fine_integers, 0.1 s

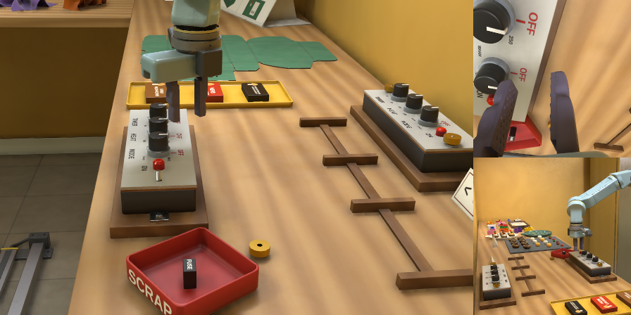R 617 7 113, 0 1 -100, 88 47 1, 32. Camera 571 -777 398, 12 90 -42, 99 -12 3
61707,669,11320,-16118,-26959,-128,3193

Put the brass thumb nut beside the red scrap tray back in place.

63434,-4787,10153,-12971,-28654,-134,3193
